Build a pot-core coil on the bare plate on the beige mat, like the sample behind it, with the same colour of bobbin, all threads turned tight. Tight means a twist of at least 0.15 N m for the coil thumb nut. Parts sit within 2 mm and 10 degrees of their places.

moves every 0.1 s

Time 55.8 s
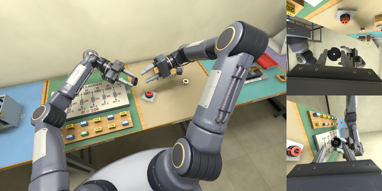C556 R502632366414537465462408495054e564558328 L491636362587536466540491591041e410626310

R504506511513486496500 L506509499513505514500
R504506511513486495500 L507509499513505514500
R505507511512486495500 L507509499512506514500
R505506511512486496500 L507508499512506513500
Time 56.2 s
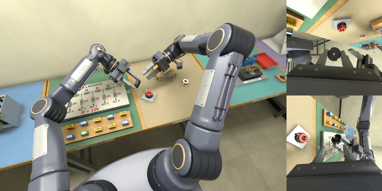C556 R504635371426550456459413471054e560562332 L494640362575558468549484585041e413618312

R505507513512485496500 L507508500513505513500
R505506512513485496500 L506508500513505514500
R505507512512486496500 L506507501513505513500
R505507512512486496500 L506507500513505513500
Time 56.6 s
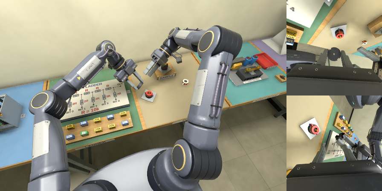C556 R506638377439562451464423448054e556565336 L497644363559577476560478577041e417610313

R505506513512486495500 L506508501513505514500
R505506513513487495500 L505507501513505514500
R505506513513486496500 L507506501513506513500
R506507513512486496500 L506506501512506513500
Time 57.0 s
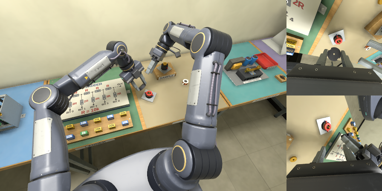C556 R509641383454575452472436428054e552568339 L500647364541590487570478568041e421603314

R505506513512486496500 L506506502513505513500e513489502
R505506513513486495500 L506506501513505513500
R505506514513486495500 L505506501513505513500
R505506515512486496500 L505505502513505514500
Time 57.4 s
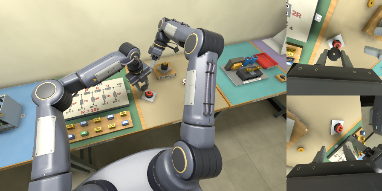C556 R511644390468585459485452413054e547569341 L503650365522597503579480558041e427598315

R506506514512486496500 L506505502513505514500
R506506514513486496500 L507505501513506513500
R505505515513486495500 L506504501513506513500
R505505516512486495500 L505504502513505514500
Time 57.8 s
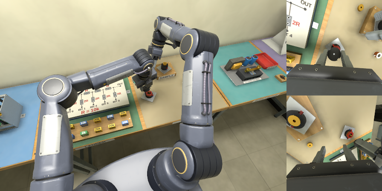C556 R514647397482593469502469405054e544570341 L505653366504598521587487548041e434592315

R504505515512486496500 L506504502512505514500
R505505515513486496500 L507504502512505513500
R505505515513486496500 L506505502512505512500
R504504516513486496500 L506506501512505512500
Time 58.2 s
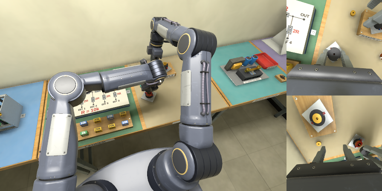C556 R516649403491598482518484403054e542569341 L508655367489593536591495541041e443588314

R504504515512487496500 L504507501509504510500
R504504514511487496500 L503508500507503507500
R503503511509490496500 L501506500504501503500
R501501507506493497500 L500502499
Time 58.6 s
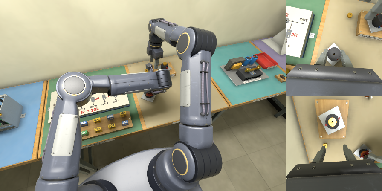C556 R518651409500600497536498407054e541567340 L509658368481587546593500537041e449588314

R501500504504496499500 L500500499500500500500
R500500501502498500500
hold
hold
hold
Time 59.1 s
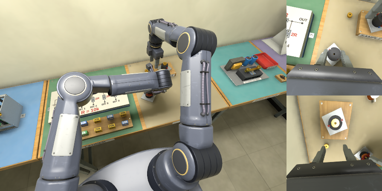C556 R518652410500600500539500408054e541567340 L510658368482587546593500537041e449588314

hold
hold
R499499498
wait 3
L499500498
L499502498
L499504498500499501500
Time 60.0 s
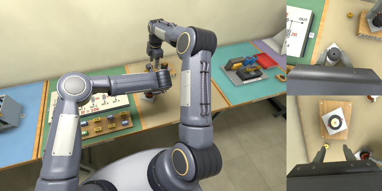C556 R518652410500600500539500408054e541567340 L509659368482587546593500537041e449588314

L499505498
L500505498
L500505498
L499505498
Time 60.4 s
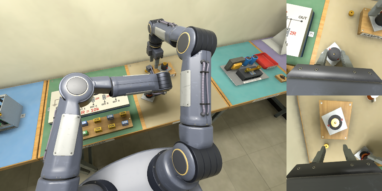C556 R518652410500600500539500408054e541567340 L509661368480587546593501537041e450590315

L499505499e499507502
L499504499
L500504499
L499504499
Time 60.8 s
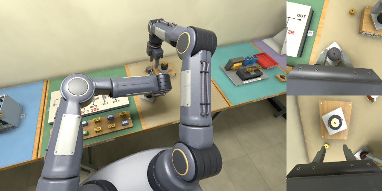C556 R518652410500600500539500408054e541567340 L509663368480587546593501537041e450591315

L499504499
L499504498
L500504498
L500503499
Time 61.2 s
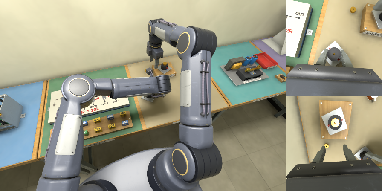C556 R518651410500600500539500408054e541567340 L509666368480587546593501537041e450592315

hold
L499501499
hold
hold
L499499499
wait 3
R500498498500500500490 L500499499500500500513
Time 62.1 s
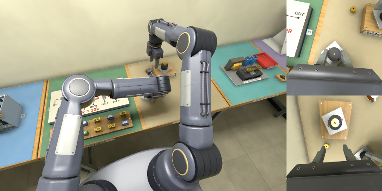C556 R518651410500600500539500408054e541567340 L509666368480587546593501537041e450593315

hold
hold
hold
hold
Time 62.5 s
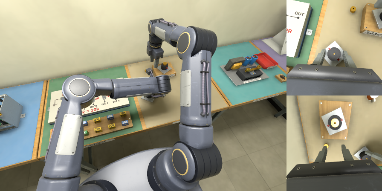C556 R518651410500600499539499408044e541567340 L509666368480587546593501537054e450593315

hold
R499499499 L499498498
R498500500502498498500 L499492498
R497500501504495497500 L499485499501500500500
R495500502505491495500 L499479499
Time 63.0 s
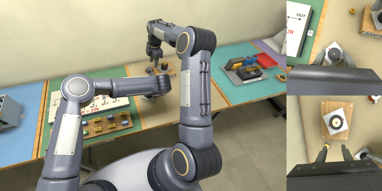C556 R517652411502600502542501409044e540566339 L509663368480586546593501537054e450591315

R495501503506488493500 L499476498
R493502503508487492500 L499479498
R493502504508486492500 L500485499
R492501505508486491500 L500492499
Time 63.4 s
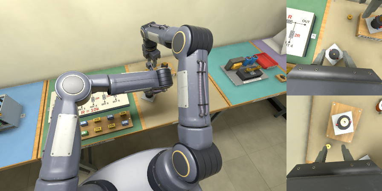C556 R515653413512598513558504419044e536564338 L509655368480586547593501537054e449587314

R492501505509486491500
R492501505509486492500
R492501504508485492500
R492502504508485491500
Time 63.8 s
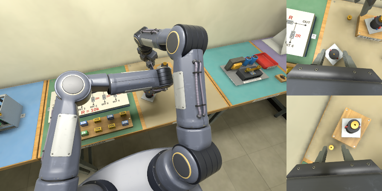C556 R512654415519594528575505434044e531562336 L509654368480586546593501537054e449586314

R492504504508486491500
R492506504508487492500
R493508504507489493500
R495510502505492495500
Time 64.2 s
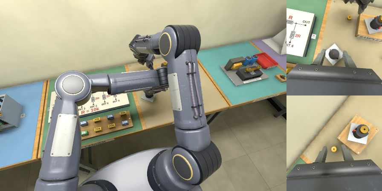C556 R509656418524588542586501449044e526562335 L509654368480586546593501537054e449586314

R496511501503495497500
R499506500
hold
hold
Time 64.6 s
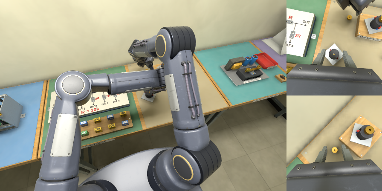C556 R508660418524586545588500453044e523563335 L509654368480586546593501537054e449586314

R499499498
L500499498501500500460
L500500496503501501460
L501501493505503501460
L502502490509506502460
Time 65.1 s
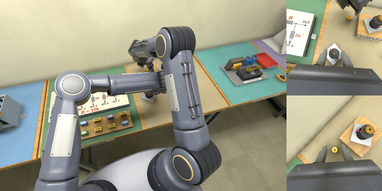C556 R508660418524586545588500453044e523563335 L510655366480584550593501536036e449586313

L503503488513507503464
R499498499498501502500 L505505485515508504500
R500498499496503503500 L505505484515508504500
R501497498493505505500 L505505484515509504500
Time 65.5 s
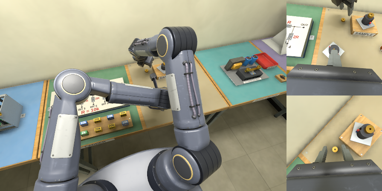C556 R508660418523587543588501452044e525564336 L511657362483573566597499526000e451583312

R499497498491506507500 L505506484515509504500
R499496498489508508500 L505509484515508503500
R499496497488508509500 L504511486513507503500
R499496497488509509500 L503512489509505502500
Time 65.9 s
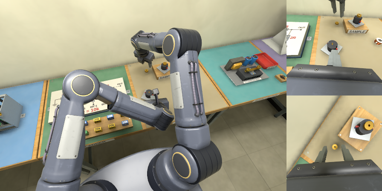C556 R508658418516595526582502442044e530567339 L513661355489555583599500513000e456583312

R499496498488509509500 L501511493505503501500
R498498498488508509500 L500507496
R498500498488508509500
R499510497490507507500
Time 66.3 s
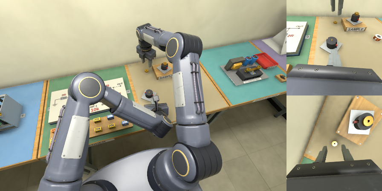C556 R508658417505600508573501432044e534575344 L514664354491551586599500510000e458586312

R499521498493506505500
R499528498496503503500
R499530499
R499523499
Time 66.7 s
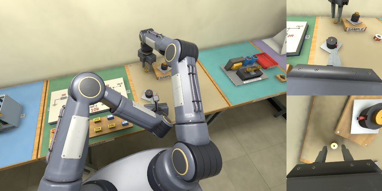C556 R507669417500600500570500428044e534583348 L514664354491551586599500510000e458586312

R500515498
R500506499
R500501499
hold
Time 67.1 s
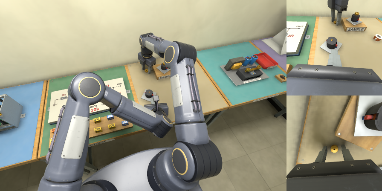C556 R507673417500600500570500428044e534585349 L514664354491551586599500510000e458586312

hold
R499499498500501500472
hold
R499499498500500500500
hold
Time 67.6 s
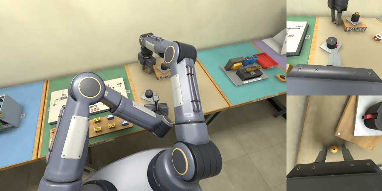C556 R507673417500600500569500428039e534585349 L514664354491551586599500510000e458586312

R500499499
hold
R500497498
R500491496500499500500
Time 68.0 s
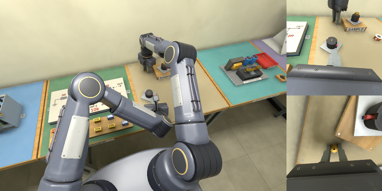C556 R507673417500600500569500428022e534585349 L514664354491551586599500510000e458586312

R500484492500498500493 L499499499501500500500
R500478481500494500504
R501476470500490500500
R502479460500487500500
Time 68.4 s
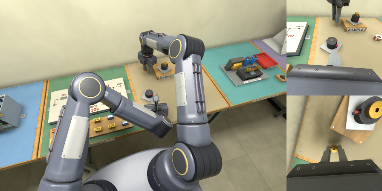C556 R508667412500600500574500433022e538575344 L514664354491550586599500510000e459586312

R502483454500486500500
R502487450499484500500
R502490449499484500500
R502493448499484501500
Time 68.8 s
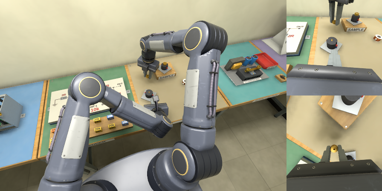C556 R509660390500600500588500452022e545560334 L514664354491550586599500510000e458586313

R503494449499484501500
R503496453499485500500
R502498461500488500500
R500501471500491500500
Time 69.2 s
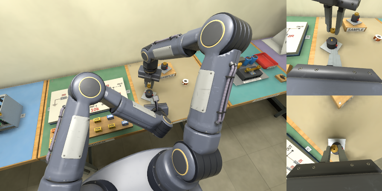C556 R510659371499600500596501472022e550551325 L514664354491550586599500510000e458586313

R500503482499494500500
R500502491
hold
hold
